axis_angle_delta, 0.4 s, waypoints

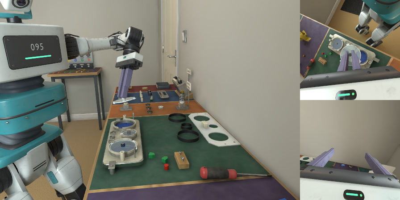R 428 -272 496, 91 41 -7, 42 -90 11, 128. L 341 191 176, -3 -47 -88, -88 43 -20, 13. Base. Camera 737 -504 395, -35 89 -29, 93 36 -3

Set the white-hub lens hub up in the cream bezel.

right position: 0.0 0.0 0.0; rotation: -0.57 -0.14 -0.81 0.1
left position: -1.5 2.8 -2.7; rotation: 0.03 0.41 0.91 26.4; gripper: 0.9
base: 0.0 0.0 0.0
